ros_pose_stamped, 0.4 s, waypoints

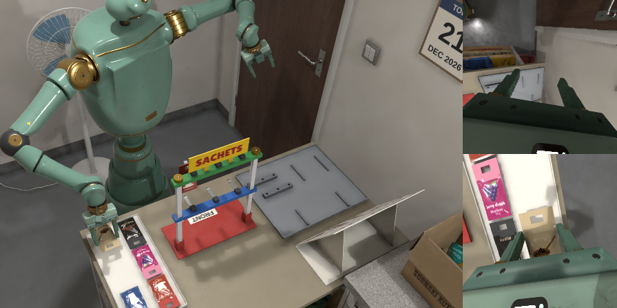R 374 -441 66, 33 -12 -94, -33 -94 0, 66. L 380 416 386, 21 37 -90, 45 78 43, 77. Base. Camera 1314 -998 1543, -43 57 -70, 76 65 7
right_pose: {position: {x: 0.3738, y: -0.4415, z: 0.0664}, orientation: {x: 0.969, y: -0.167, z: 0.178, w: 0.029}}
right_gripper: {position: 0.0657}
left_pose: {position: {x: 0.3803, y: 0.4158, z: 0.3861}, orientation: {x: 0.251, y: 0.943, z: 0.211, w: 0.056}}
left_gripper: {position: 0.0769}
base: {forward: 0.0000, left: 0.0000, turn_left: 0.000}

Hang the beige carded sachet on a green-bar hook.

right_pose: {position: {x: 0.4079, y: -0.3327, z: 0.1440}, orientation: {x: 0.904, y: -0.155, z: 0.393, w: 0.062}}
right_gripper: {position: 0.0634}
base: {forward: -0.0001, left: -0.0001, turn_left: 0.000}
